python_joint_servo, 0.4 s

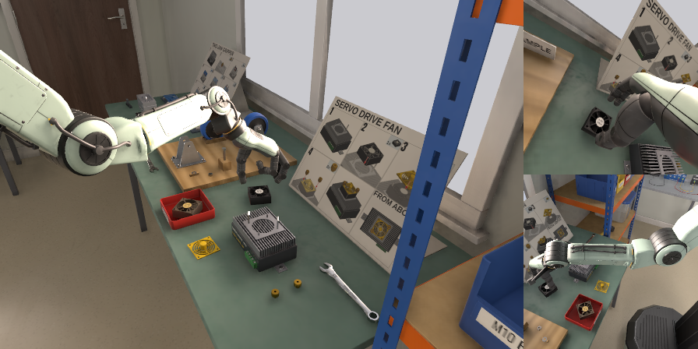R joints -16 30 61 -28 -67 52, 752 112 73, 0 1 -100, 86 -51 0, 78, tips 20 8 149, 30 104 150, 9 105 150, -13 49 80. Torso joints 730. Camera 185 -560 592, 56 66 -50, 76 -65 0
arm.servo_j([-0.274, 0.524, 1.072, -0.488, -1.164, 0.907])
arm.gripper.move(0.078)
arm.move_thumb(0.020, 0.008, 0.149)
arm.move_index(0.030, 0.104, 0.150)
arm.move_middle(0.009, 0.105, 0.150)
arm.move_ring(-0.013, 0.049, 0.080)
torso.move(0.730)

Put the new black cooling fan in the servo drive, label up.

arm.servo_j([-0.279, 0.527, 1.037, -0.505, -1.141, 0.927])
arm.move_thumb(0.020, 0.007, 0.149)
arm.move_index(0.030, 0.105, 0.150)
